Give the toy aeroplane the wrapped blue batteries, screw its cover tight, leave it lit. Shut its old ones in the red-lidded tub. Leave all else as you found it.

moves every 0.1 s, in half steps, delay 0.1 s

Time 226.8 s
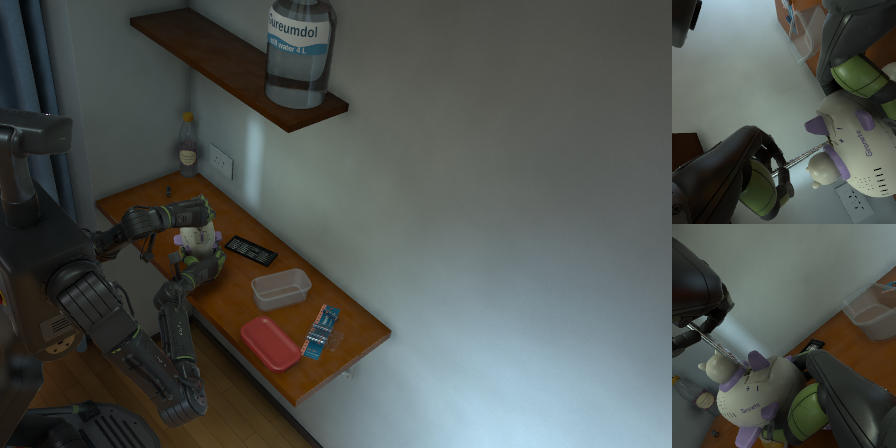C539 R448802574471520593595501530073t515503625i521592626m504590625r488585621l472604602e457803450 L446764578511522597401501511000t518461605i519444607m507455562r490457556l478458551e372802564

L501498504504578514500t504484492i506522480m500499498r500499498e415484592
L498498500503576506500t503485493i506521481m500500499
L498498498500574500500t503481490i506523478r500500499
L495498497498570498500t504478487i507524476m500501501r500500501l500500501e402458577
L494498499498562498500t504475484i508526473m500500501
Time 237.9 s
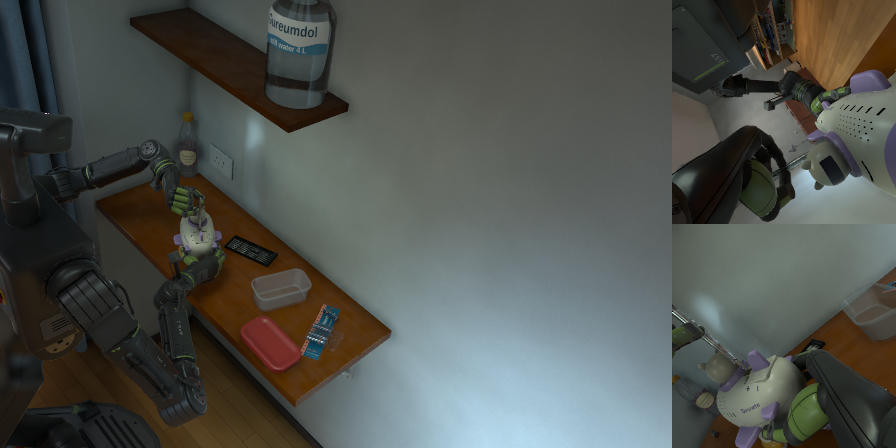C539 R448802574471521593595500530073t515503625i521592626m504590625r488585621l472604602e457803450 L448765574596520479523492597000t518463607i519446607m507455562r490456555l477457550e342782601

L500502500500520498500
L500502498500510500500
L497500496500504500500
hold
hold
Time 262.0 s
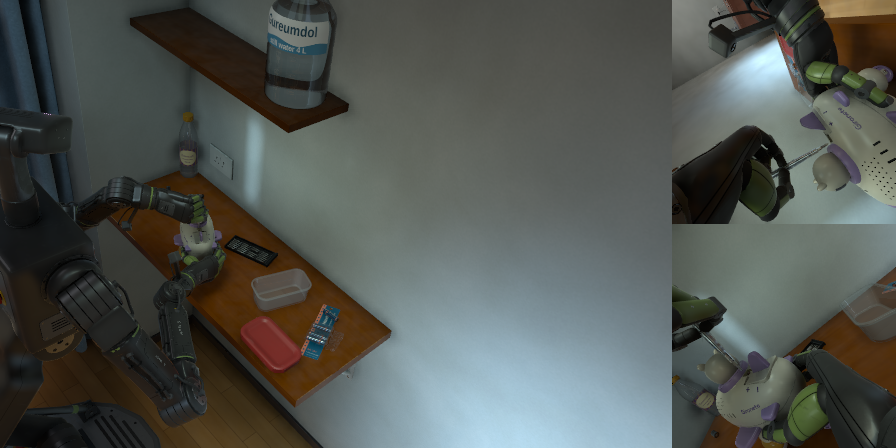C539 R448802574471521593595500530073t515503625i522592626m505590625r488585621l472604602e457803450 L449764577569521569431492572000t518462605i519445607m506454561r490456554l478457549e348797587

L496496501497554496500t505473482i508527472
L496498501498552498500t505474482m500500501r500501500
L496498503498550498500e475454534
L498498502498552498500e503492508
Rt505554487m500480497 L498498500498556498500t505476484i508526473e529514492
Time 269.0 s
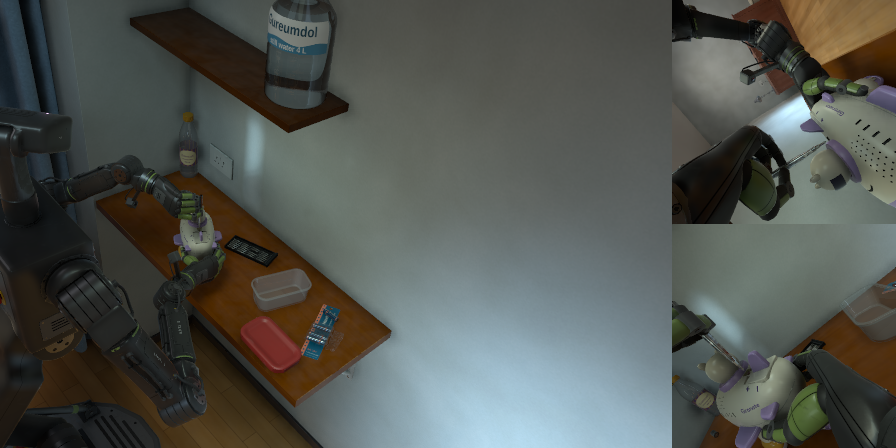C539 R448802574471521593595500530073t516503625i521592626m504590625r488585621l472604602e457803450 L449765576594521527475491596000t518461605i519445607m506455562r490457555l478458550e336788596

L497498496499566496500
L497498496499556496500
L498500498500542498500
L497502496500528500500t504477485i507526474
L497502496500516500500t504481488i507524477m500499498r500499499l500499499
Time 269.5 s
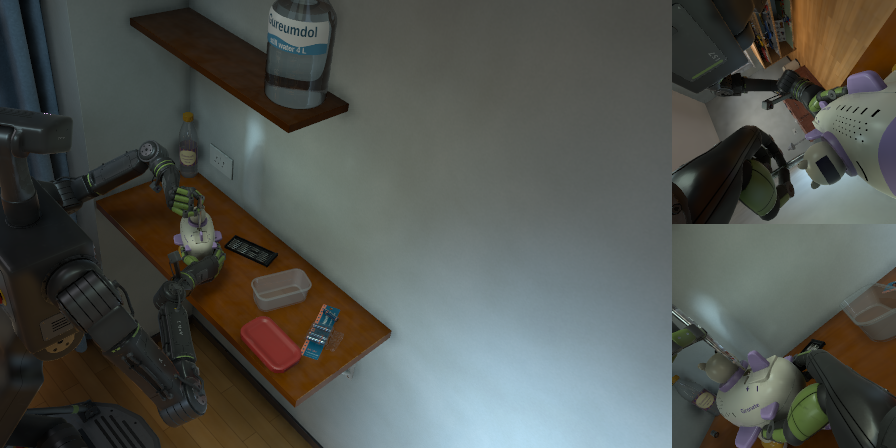C539 R448802574471521593595500530073t516503625i521592626m504590625r488585621l472604602e457803450 L449766575595520476526492596000t518461605i519445607m506455562r490457555l478458550e347787597

L498500498500508500500t503485492i506521481r500499498
Lt502489495i505518484
Lt502491497i504516487
Lm500500501r500500501l500500501
hold
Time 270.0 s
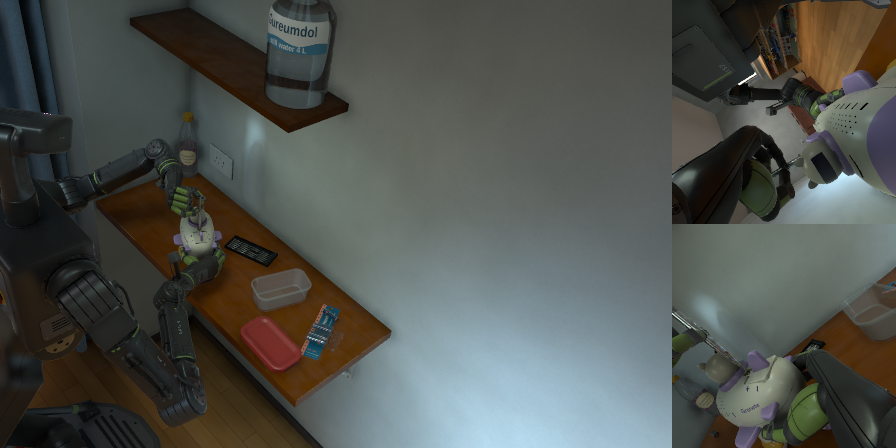C539 R448802574471521593595500530073t516503625i521592626m504590625r488585621l472604602e457803450 L448767574593520469533492594000t518462606i519445607m506454561r490456554l478457549e349786597

L499496496500486502500
L499494494500472502500t502488495m500501501l501501501
L497496494500484500500
L496500499500510500500
L498502500500522500500
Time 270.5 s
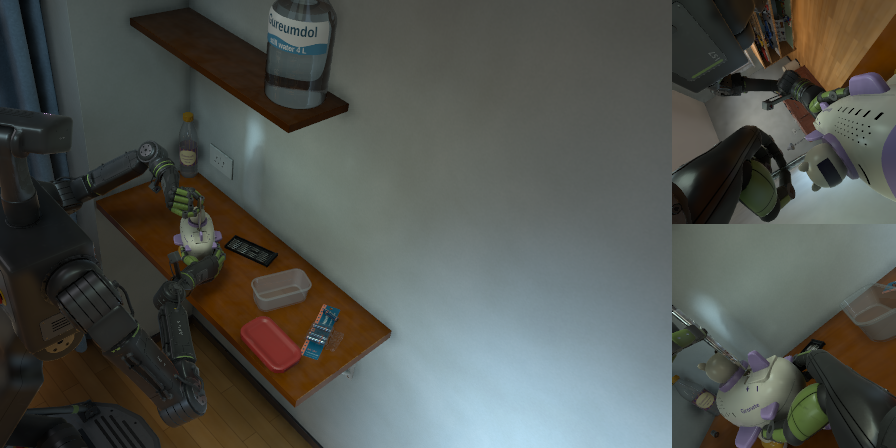C539 R448802574471521593595500530073t516503625i521592626m504590625r488585621l472604602e457803450 L448766574596520480522492597000t518463606i519446607m506455562r490456555l478458551e346788596

L500502498500516500500
L500500498500508500500
hold
hold
L497494496500484500500
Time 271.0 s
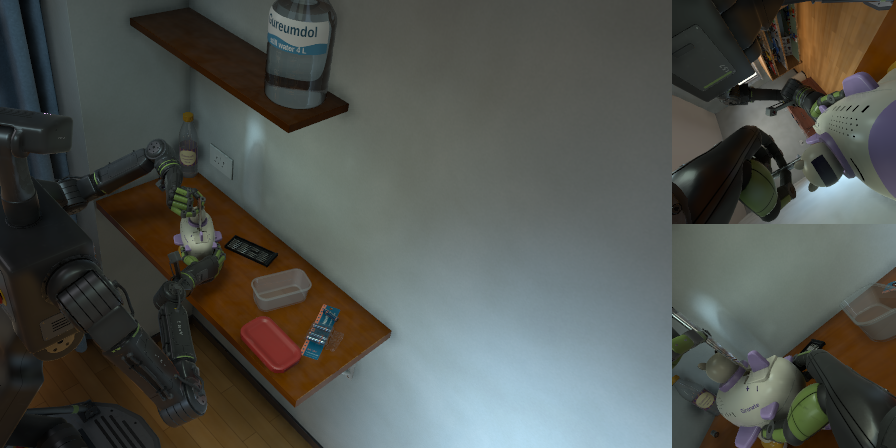C539 R448803574471521593595500530073t516503625i521592626m504590625r488585621l472604602e457803450 L448767574593521468534492594000t519463607i519446607m506455562r490456555l478458551e349786597

L497490496500472502500
L495494497500490502500
L498500498500514500500
L500502500498520498500
L500502498498514498500
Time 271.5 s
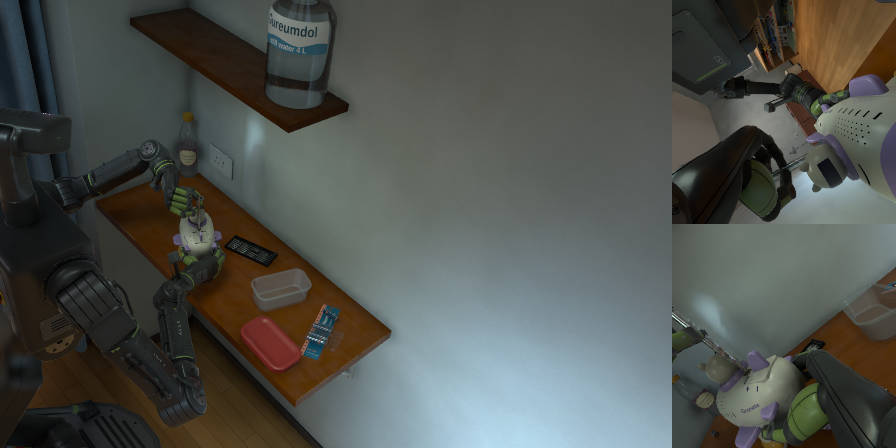C539 R448802574471521593595500530073t516503625i521592626m504590625r488585621l472604602e457803450 L448766574594521474528493596000t519463607i519446607m506455562r490456555l478458551e347787597

L498498498500508500500
hold
hold
Lt500488494i504515488r500501500
L500500498
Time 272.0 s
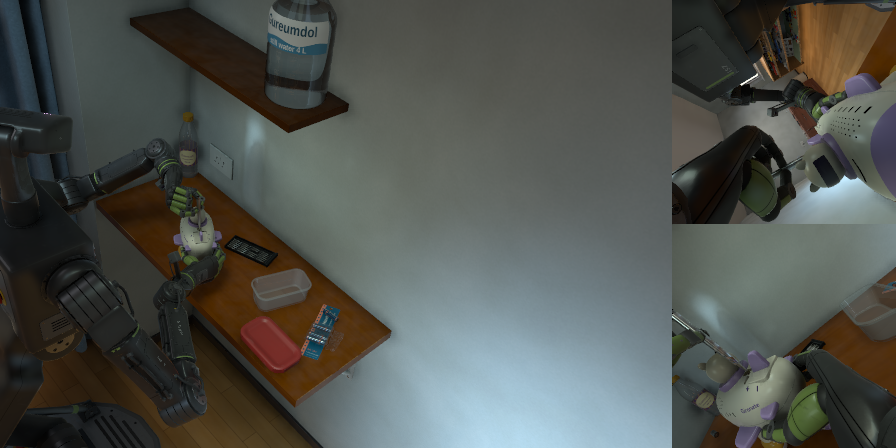C539 R448802574471521593595500530073t516503625i521592626m504590625r488585621l472604602e457803450 L448767574592521467535493594000t519463607i519446607m506455562r490456555l478458551e350786597

L500508500496498503500
L500516502492494503500
L500512500494474501500e460518492
L497510496498452498500t502484491i504517485
L495508497500440498500t503481489i505520483
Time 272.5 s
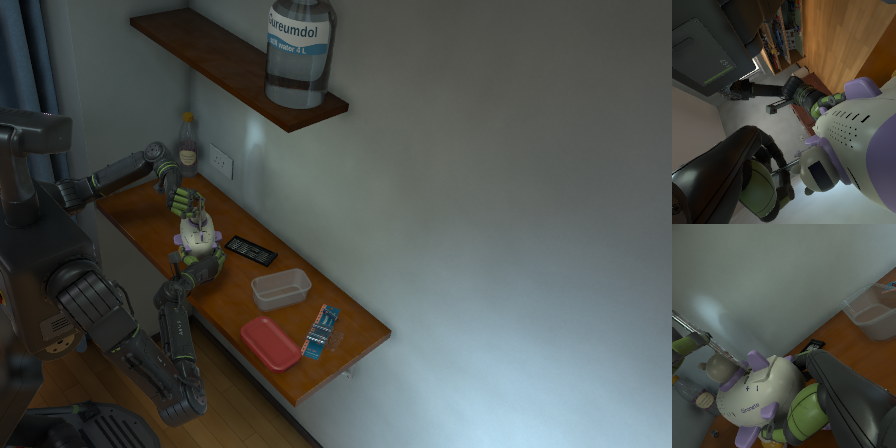C539 R448803574471521593595500530073t516503625i521592626m504590625r488585621l472604602e457803450 L448768574595520475527497596000t517463607i519446607m506455562r490457556l478458551e346788596

L497506496498438498500t505478486i506522480
L499506496498442498500t505476484i506524477
L501506496500446498500t506473481i508526473e476524475
L501506494500448500500t506473481e503546451
L501506492498448500500t506473482e529566423
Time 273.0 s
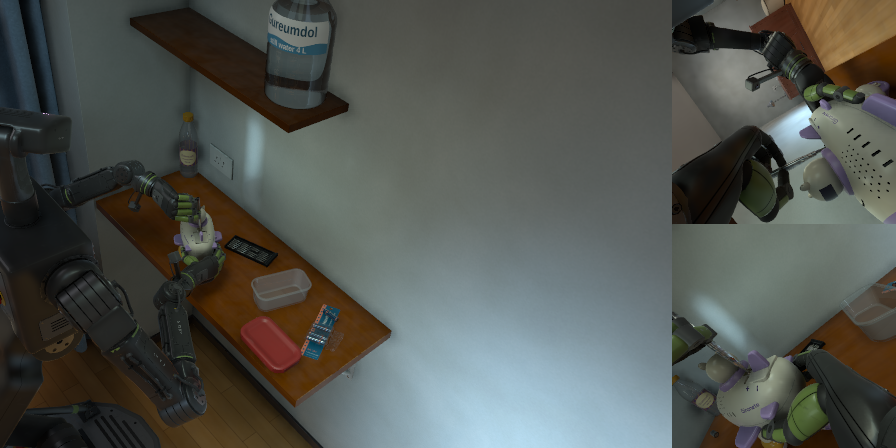C539 R448803574471521593595500530073t516503625i521592626m504590625r488585621l472604602e457803450 L448768576595518526474499597000t517462605i519445607m506455562r490457556l478458551e333794592

L501506496498444500500i508527472e548572404
L502504498496440501500
L502504498496438501500
L502504500496438501500e562528412
L500504500496438503500e559508447
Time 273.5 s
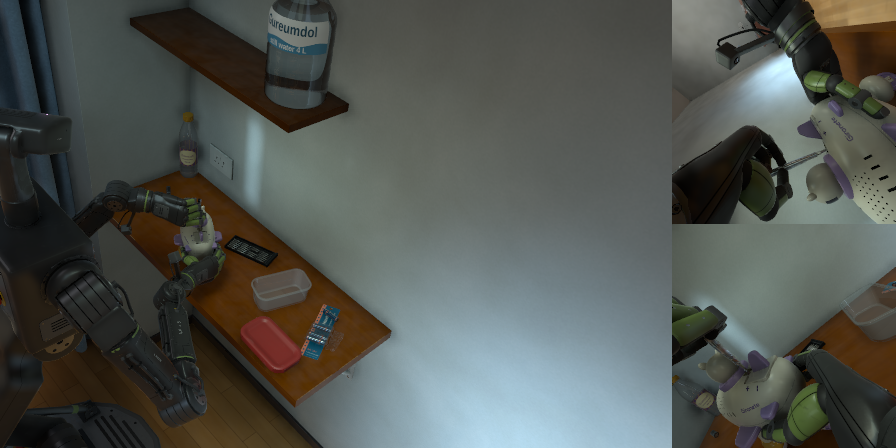C539 R448803574471521593595500530073t516503625i521592626m504590625r488585621l472604602e457803450 L448767576570518569430502571000t516461605i519444607m506455562r490457556l478458551e347810567

L500502502496436503500e564494470
L500502502496436503500e573484485
L498502500498438502500e577472499
L496494501498448502500e569466514
L496480501500472502500e550468521
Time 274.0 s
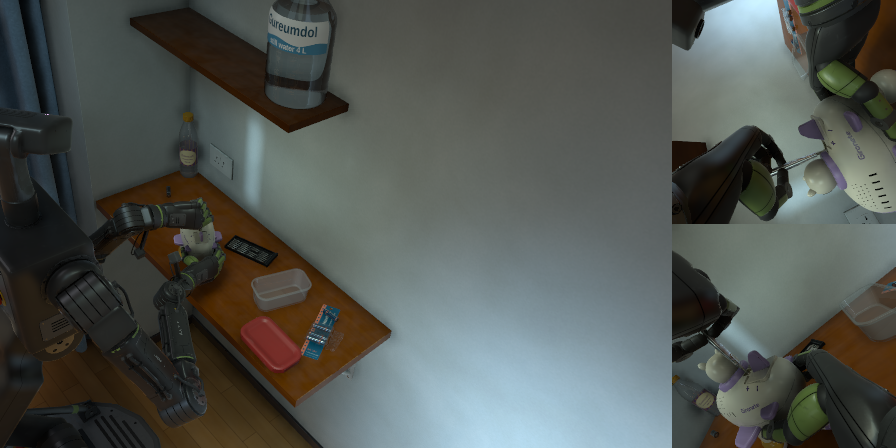C539 R448803574471521593595500530073t516503625i521592626m504590625r488585621l472604602e457803450 L447767578523522595403503523000t516460605i519444607m506455562r490457556l478458551e365807560

L498474502503506504500t507476483i508527473e512480528
L500484502503546510500t506480487i507525477m500499499r500499499l500499499e466492554
L500492502504572514500t505484491i506522481m500499498r500499498e430490583
L496498503503578510500t504487493i505520484e411482594
L496498501500576502500t504484491i506521482m500500501r499500500
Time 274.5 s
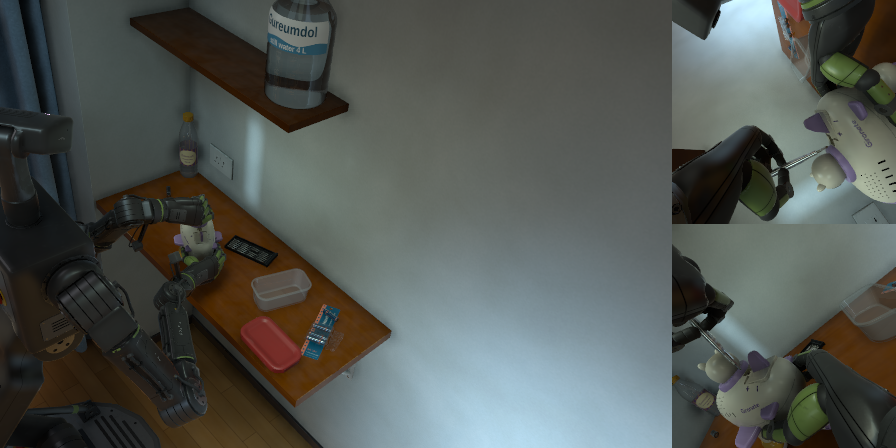C539 R448802574471521593595500530073t516503625i521592626m504590625r488585621l472604602e457803450 L448764578537522590408495539000t517461605i519445607m506454561r490456555l478458550e364802572

L496500499498572500500t504479488i506523479
L494498499498566498500t505475484i507525476r500500501l501501501e410454574
L494496499498560498500t505473481i508526473
L496496499498554498500
L496496501500552498500t505474482
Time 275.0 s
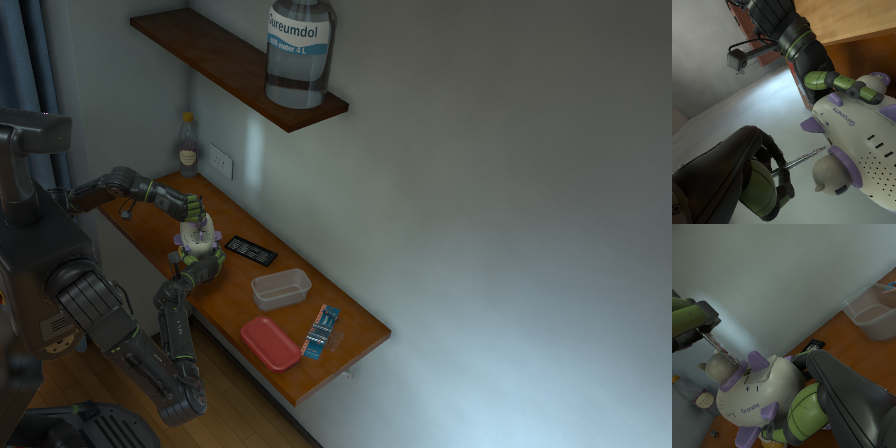C539 R448802574471521593595500530073t516503625i521592626m504590625r488585621l472604602e457803450 L449765576583523551449493586000t518461605i519445607m506454562r490456555l478458550e340792594

L496498503498552498500e471456533
L497498505498552498500e501494504
L496498501498556498500t504476484i507526475e529516490
L495498497498558498500t504479487i506524478
L495498497499556496500t505477486i507525476
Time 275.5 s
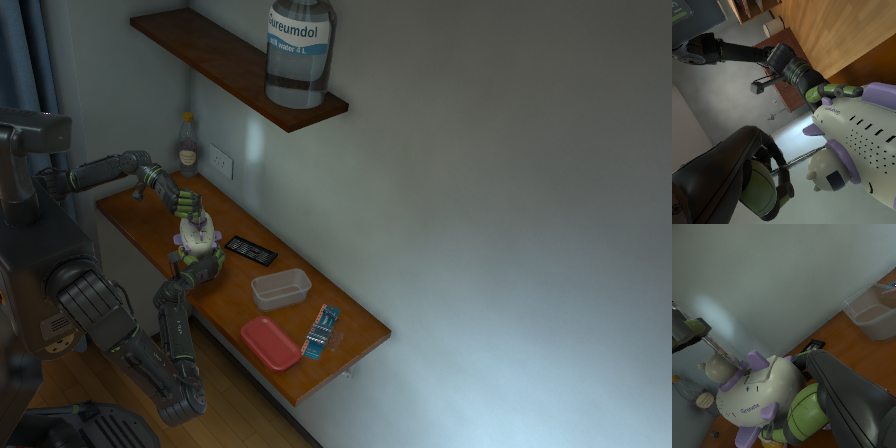C539 R448802574471521593595500530073t516503625i521592626m504590625r488585621l472604602e457803450 L449766575597523506495493600000t518461605i519445607m506454562r490456555l478458550e336784600

L495500497500546498500t505474483i507527473
L497502496500534498500t505474482
L498500498500522500500t504476485i507526475
L498500498500512500500t504480489i506523479m500500499r500500499l500499499
Lt503484492i505521482m500499498r499499498
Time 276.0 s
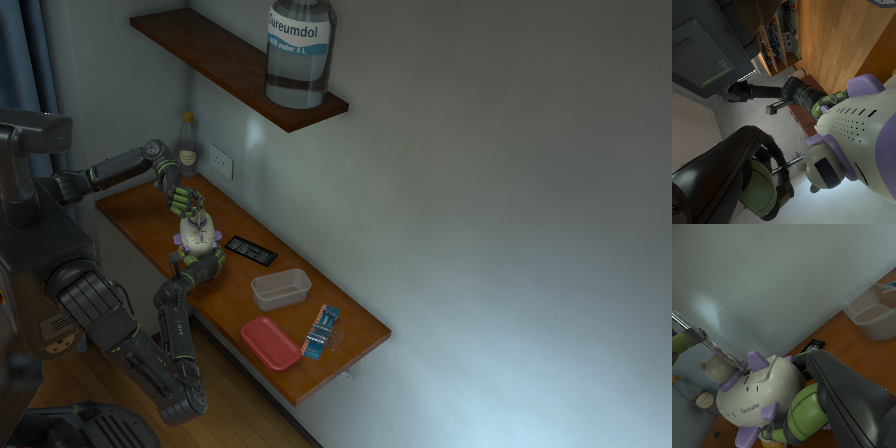C539 R448802574471521593595500530073t516503625i521592626m504590625r488585621l472604602e457803450 L448767574593522470532493594000t518461605i519445607m506454562r490456555l478458550e346783600

Lt503488495i504518486
Lt503490496i504516487
Lm500501501r500500501l500500501
L500498498498494502500
L504496497495476505500
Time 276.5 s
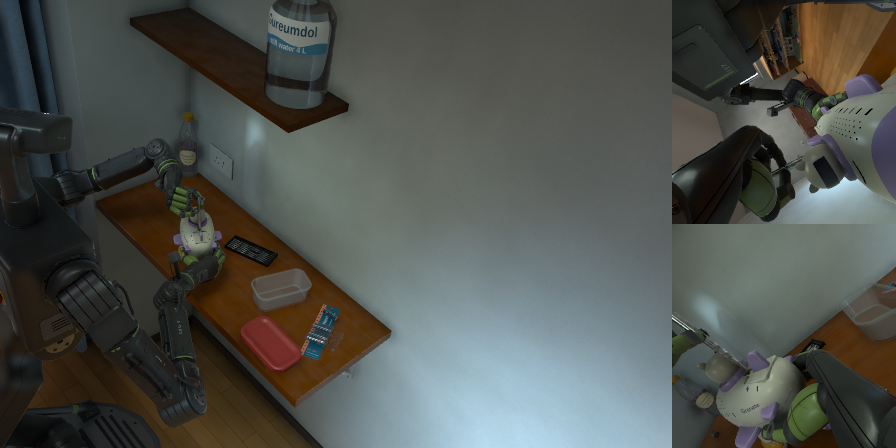C539 R448802574471521593595500530073t516503625i521592626m504590625r488585621l472604602e457803450 L448767574592522468534494594000t518463607i519446607m506454560r489456554l478457550e347783600

L504496497493468505500
L500498500494492503500
L498502500498516500500t502487494i504515488m500500501r500501500l501501500
L500500498500520500500
L500500498500512500500
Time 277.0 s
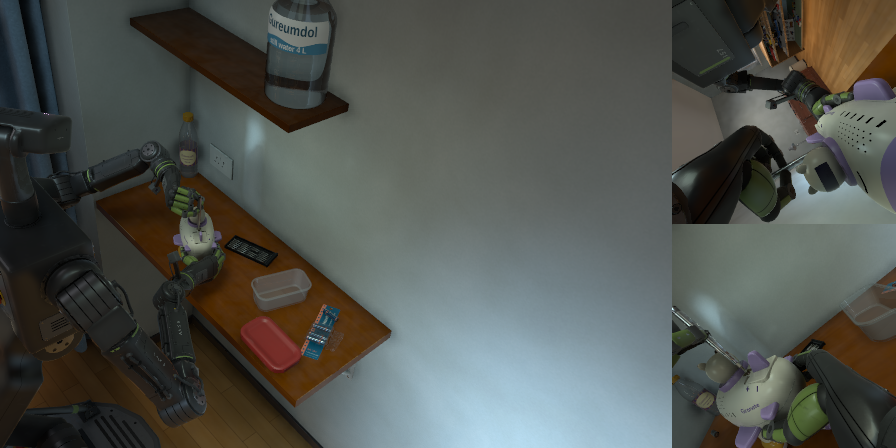C539 R448802574471521593595500530073t516503625i521592626m504590625r488585621l472604602e457803450 L448767574594523475526499597000t519464607i519446607m506455562r490456555l477458550e345784599

L498498498500506500500
L497498496
hold
hold
L500494500504484499500
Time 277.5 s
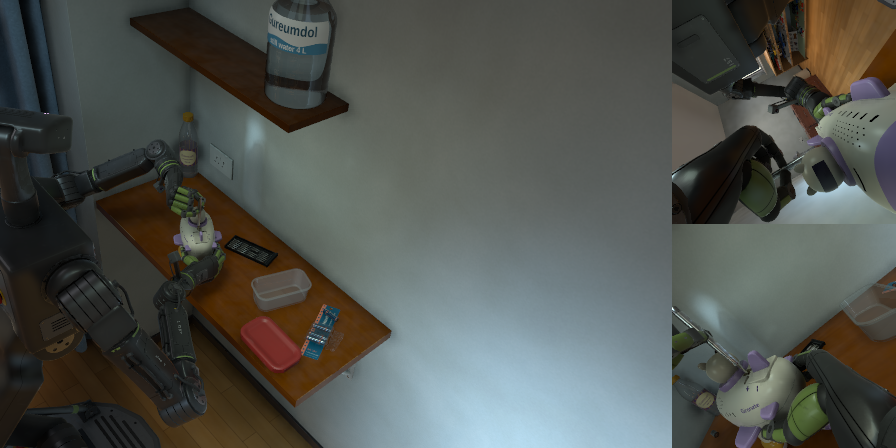C539 R448802574471521593595500530073t516503625i521592626m504590625r488585621l472604602e457803450 L448767574592523469532499595000t519463607i519446607m506455562r490457555l478458550e347784599

L502492500510472497500
L498494498507490495500
L496500499502516498500e513492504
L500502500500520500500
L500500500500514500500
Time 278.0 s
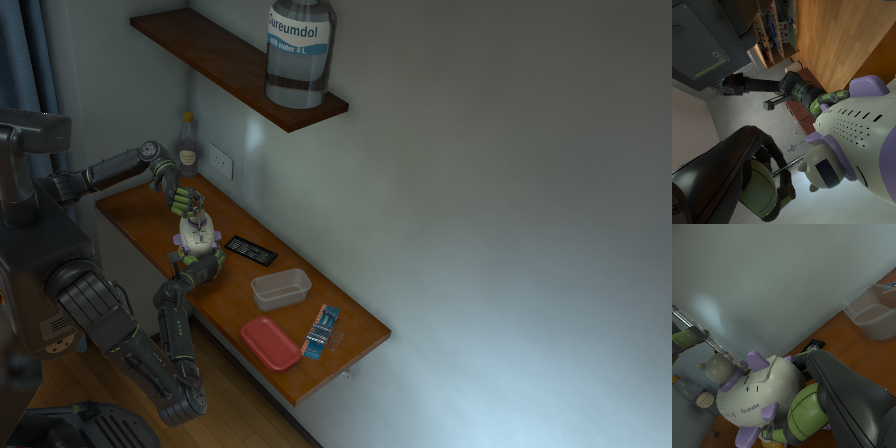C539 R448802574471521593595500530073t516503625i521592626m504590625r488585621l472604602e457803450 L448767574594523475526494596000t519463607i519446607m506455562r490457555l478458550e345784600

hold
L497498496
hold
hold
L500508500496500501500
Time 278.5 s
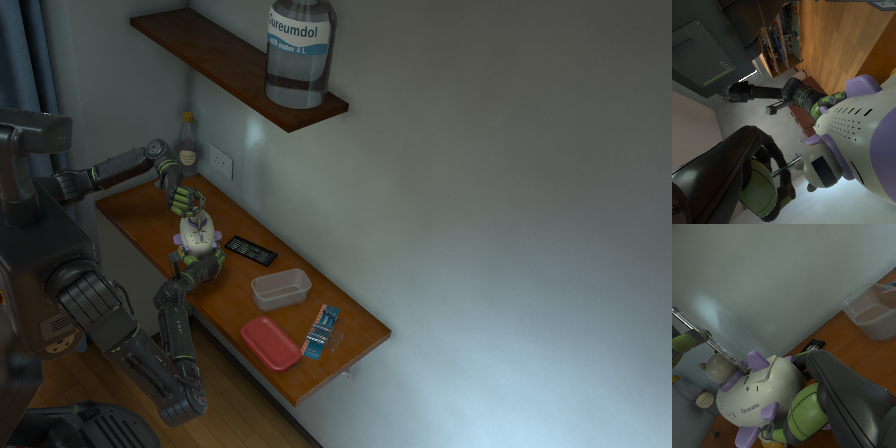C539 R448802574471521593595500530073t516503625i521592626m504590625r488585621l472604602e457803450 L448767574593523470532494594000t519463607i519446607m506455562r490457555l478458550e347783600

L500516502494496499500
L500512502496474499500
Rt503554487 L500510500498452498500t502484491i504517486
L498510498498442498500t503480488i505519483
L495508497498440498500t504477486i506522481
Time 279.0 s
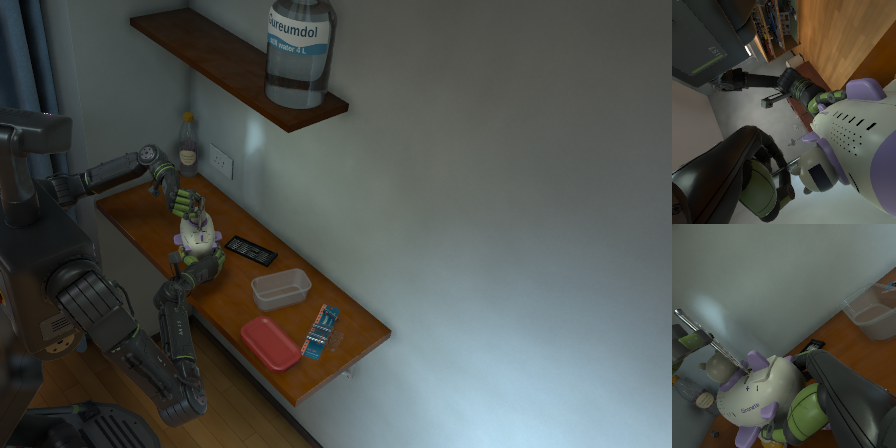C539 R448803574471521593595500530073t516503625i521592626m504590625r488585621l472604602e457803450 L449768575597520486515498599000t518463607i519446607m506455562r490457555l478458550e340786598

L497508496498444498500t505475484i507524478e445498500
L497508496500452498500t505473481i507526474e464494501
L497508496500456500500t506473480i508527472e486510490
L499506494498456500500e510544462
L501506494498454500500t506474481
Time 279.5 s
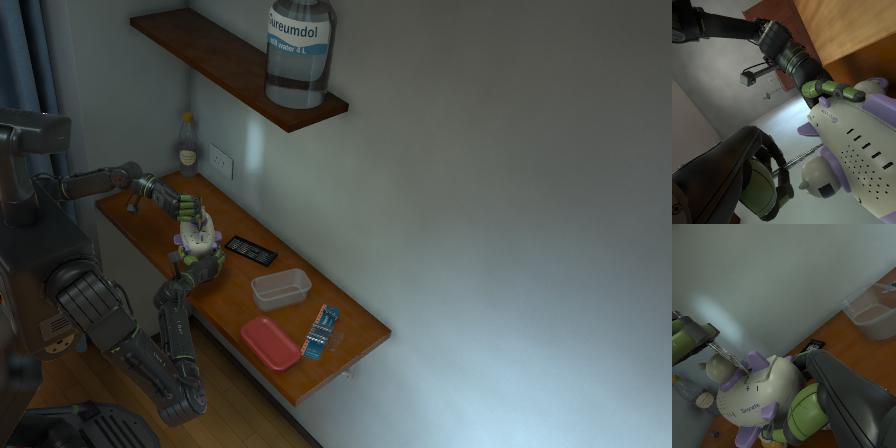C539 R448802574471521593595500530073t516503625i521592626m504590625r488585621l472604602e457803450 L448768576593518532467499595000t517461605i519445607m506455562r490457555l478458550e330787597

L501506496498448500500
L500506498496442501500e566584391
L500506498494438501500
L500508500494436501500e577548395
L498506498496436503500e573520432
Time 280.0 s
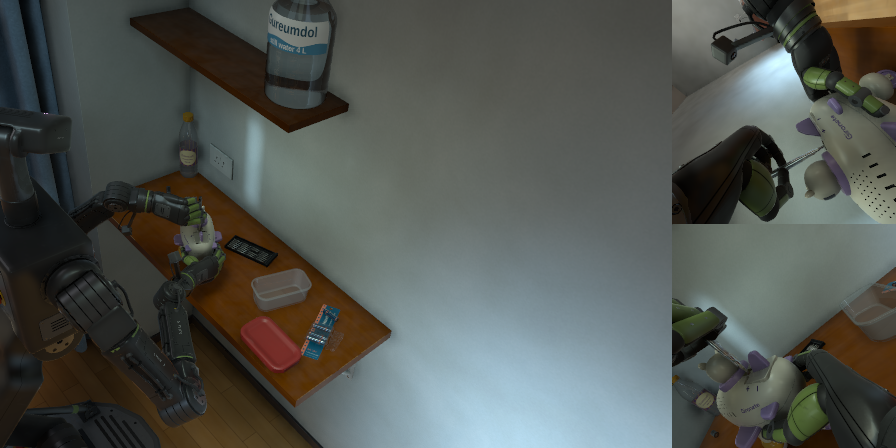C539 R448802574471521593595500530073t516503625i521592626m504590625r488585621l472604602e457803450 L448767577568519571427503569000t517461605i519445607m506455562r490457555l478458550e345806574

L498506500497438505500e574496465
L498504500497438505500e577480486
L498504500498438502500e580478480
L498494498500452500500
L497480496
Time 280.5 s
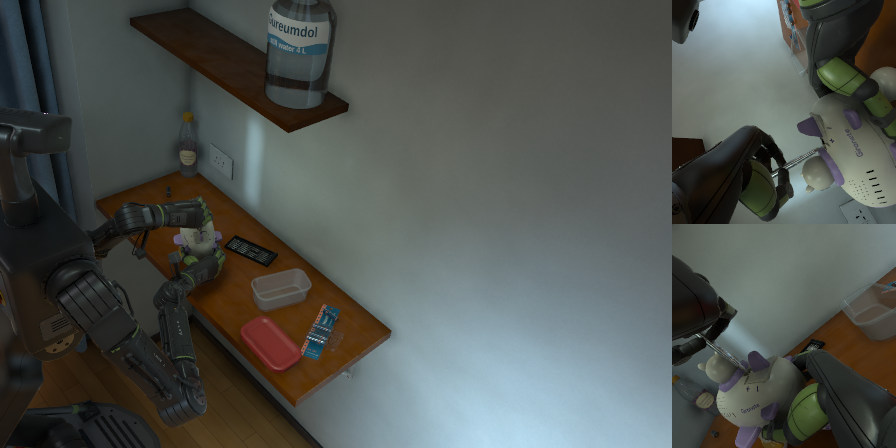C539 R448802574471521593595500530073t516503625i521592626m504590625r488585621l472604602e457803450 L446767579519523595402503519000t517461605i519445607m506455562r490457555l478458550e366805564

L498476498501514504500e502498500
L500488502504552512500t504478486i507525476e459508526
L503498504504572514500t503482489i506523480m500499498r500499498l500499499
L500498502503576508500t502486493i505520484
L498496500502572502500t503484491i505520482m500500499r500499499
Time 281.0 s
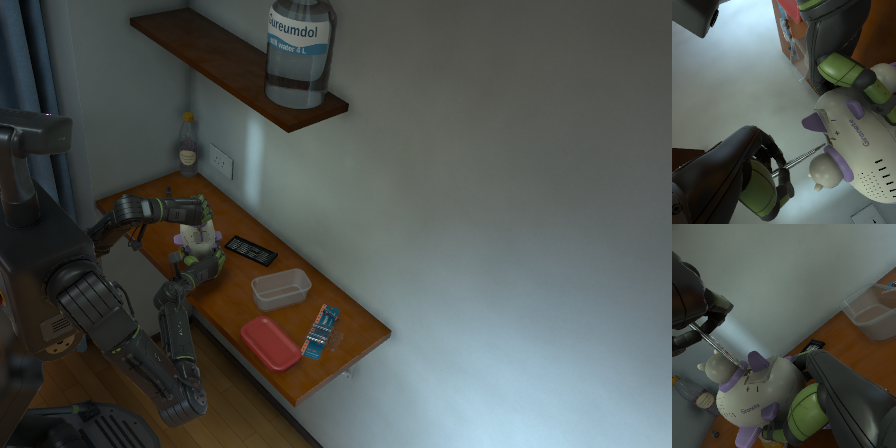C539 R448802574471521593595500530073t515503625i521592626m504590625r488585621l472604602e457803450 L448765578538523590408496540000t518461605i519445607m506454562r490457555l478458550e363805568

L496498501500568500500t503480488i506522479m500501501r500500501l501500501
L496498501498566498500t504477485i507524476e417458577
L496498501498562498500t504474483i507526474
L496498499498558498500t505473481i508527472m500500501
L496498501498556498500e454442557
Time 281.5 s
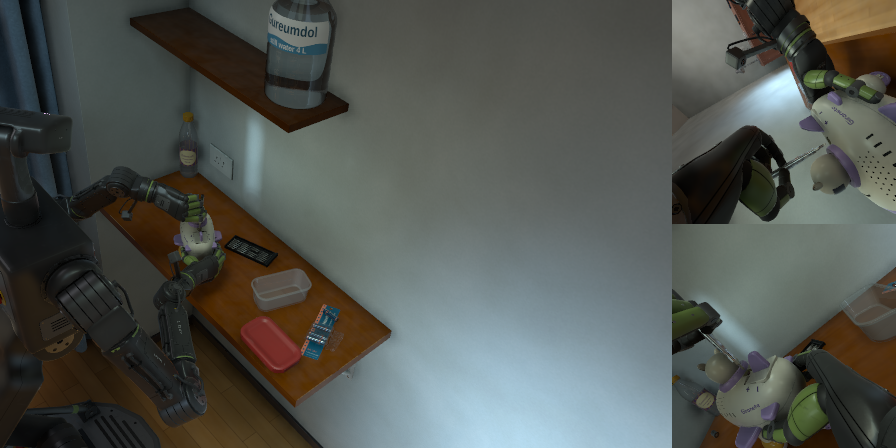C539 R448802574471521593595500530073t515503625i521592626m504590625r488585621l472604602e457803450 L449765576583523551449493586000t518461605i519445607m506455562r490456555l478458550e341795590

L497500505498556500500t505474482e484468529
L496500503498560500500e520498501
L498498498498564498500
L497498496497564496500
L497498496499552496500
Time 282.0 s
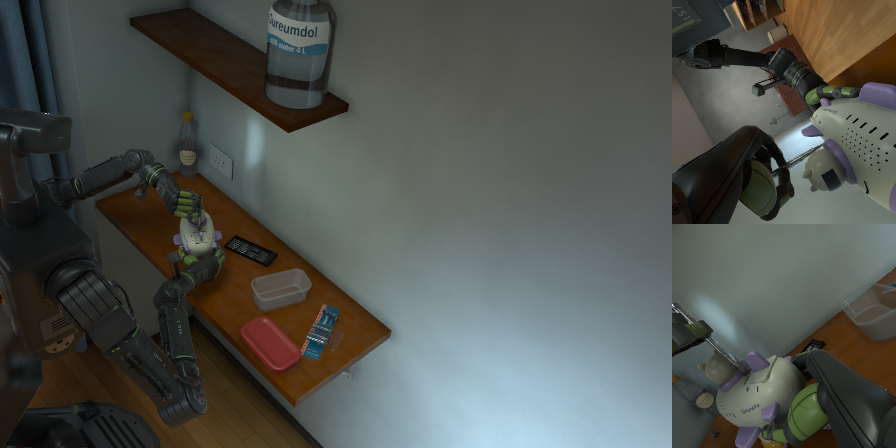C539 R448802574471521593595500530073t515503625i522592626m504590625r488585621l472604602e457803450 L449767575597523501500494600000t518461605i519445607m506455562r490456555l478458550e340788596

L497500496500538498500
L497502496500524500500t504476483i507527473
L497502496500514500500t504480487i507525477m500500499r500500499
Lt503484491i506522481m500499498r500499498l500499499
Lt502488494i505519484
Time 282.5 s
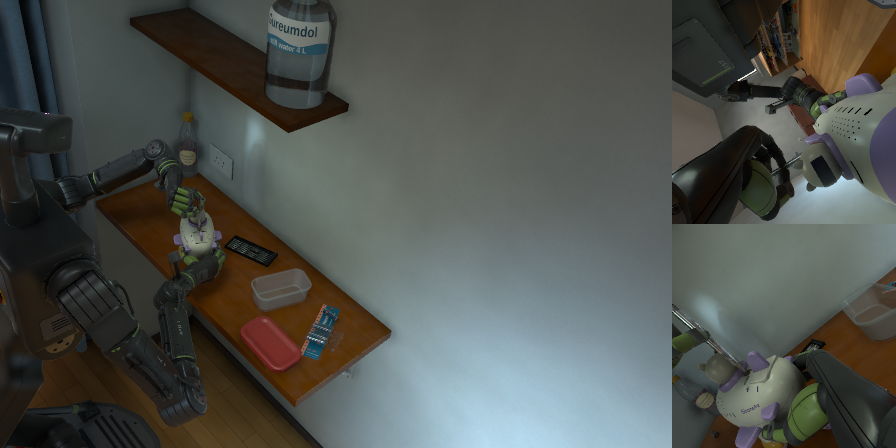C539 R448802574471521593595500530073t515503625i521592626m504590625r488585621l472604602e457803450 L449767574593522470532494595000t518461605i519445607m506455562r490456555l478458550e349786597

Lt501491496i504516487m500500499r500500499l500500499
Lm500501501l500501500
Lt502489496r500500501l500501501
L498508500496500501500
L498516502492496501500
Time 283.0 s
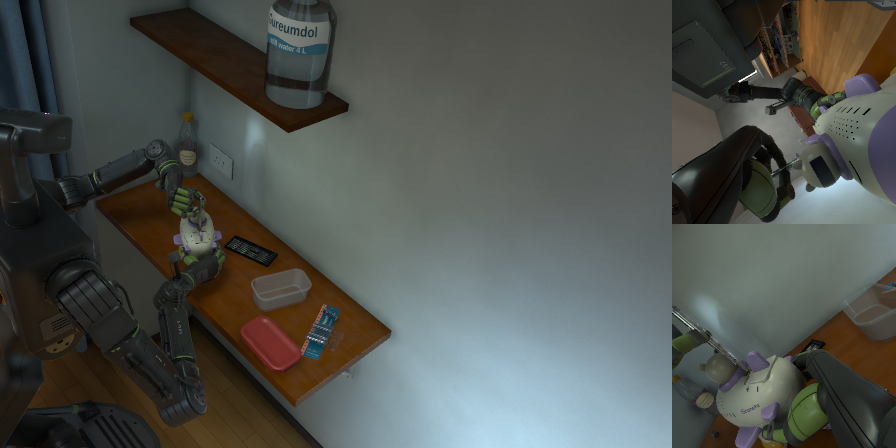C539 R448802574471521593595500530073t515503625i522592626m504590625r488585621l472604602e457803450 L449767574593522470532494594000t518463606i519446607m507455561r490456554l477458549e349786597

L498512502494474499500
L498510498498452498500t503484492i505517485m500500501r500501500l501500501
L495508497500440498500t504481489i505520482
L495508497498438498500t505478487i506522480
L497508496498442498500t505476485i506524477e454522479
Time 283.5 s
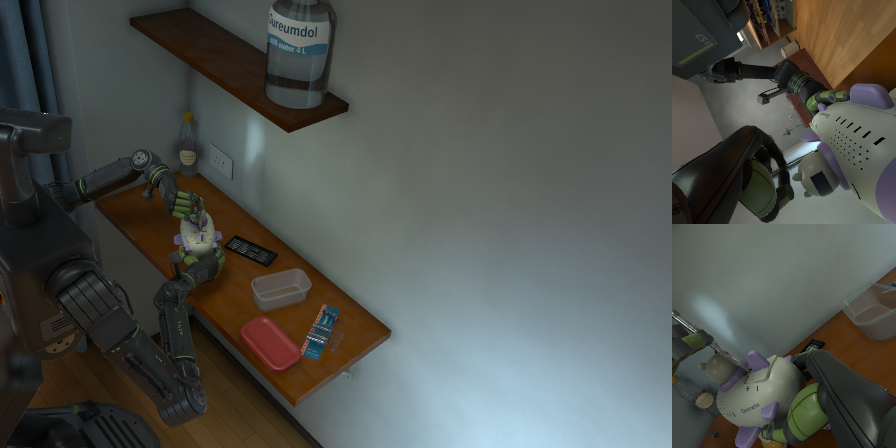C539 R448803574471521593595500530073t516503625i521592626m504590625r488585621l472604602e457803450 L449768575598519497503498600000t517463606i519446607m507455562r490457555l478458551e339791594

L499508496498446500500t506473481i508526472e477528471
L501506494498448500500t506473481e504546449
L501506494498448500500e529566421
L501506496498444500500t506473482
L499506496496440501500
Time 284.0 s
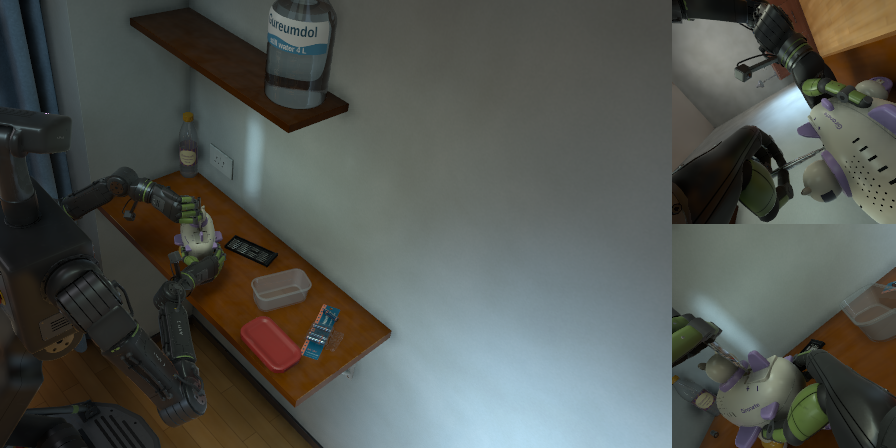C539 R448803574471521593595500530073t516503625i521592626m504590625r488585621l472604602e457803450 L448768576588518544455501589000t517461605i519445607m507455563r490457555l478458551e336801583

L500506498496438503500e561546398
L500506498494438503500e559526422
L500506500494438501500e559510449
L498504500496436503500e564498468
L498504500499436504500e573484485
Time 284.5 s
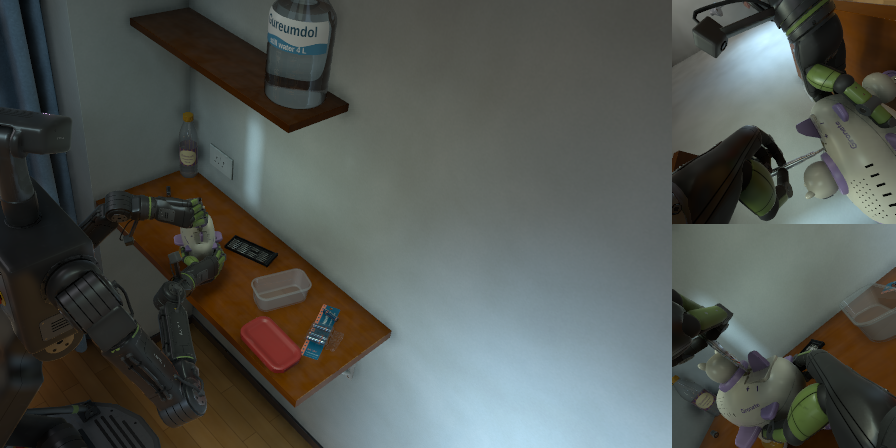C539 R448802574471521593595500530073t516503625i521592626m504590625r488585621l472604602e457803450 L447767578552521583415504552000t516460605i519444607m507455563r490457555l478458551e353810562

L498502500498438502500e576472497
L498496498498448500500e568470506
L496480499500472500500e548472513
L496466501501492504500e540468524
L500456502502500514500t505479486i507527475l500500499e548456535
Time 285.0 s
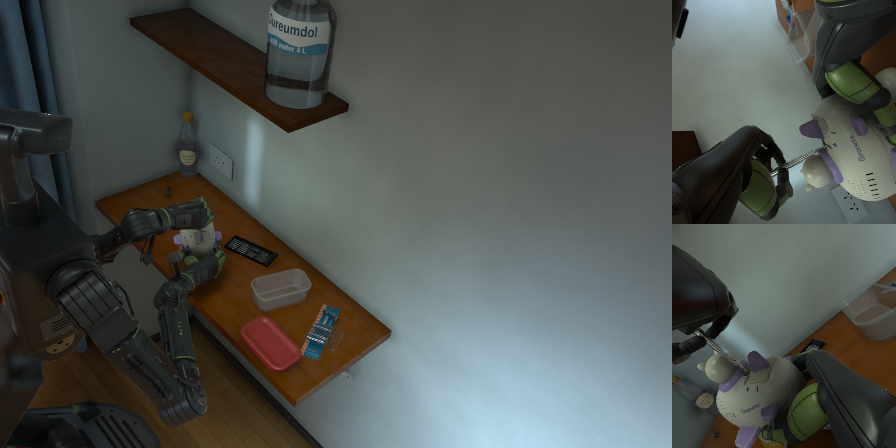C539 R448802574471520593595500530073t516503625i521592626m504590625r488585621l472604602e457803450 L446766578510523597400503509000t517460605i519444607m507455563r490457555l478458551e370804562

L502450502502500516500t505482489i507524478m500499498r499499499e552448539
L500446502t504486493i506522482r499499498l500499498e548446537
L498454500500500502500t503490496i505518486e532458527
L496474499t502491497i504516487r500499500l501500500e516478514
Lt502490496m500501501r500500501
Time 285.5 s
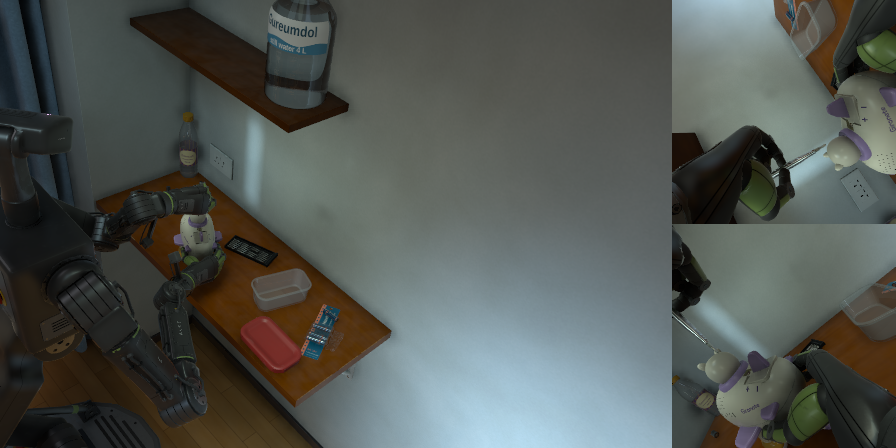C539 R448802574471521593595500530073t515503625i521592626m504590625r488585621l472604602e457803450 L446754579507522597401494509000t518462606i519445607m506454561r490456554l478457549e382792571

hold
hold
hold
hold
L496498503
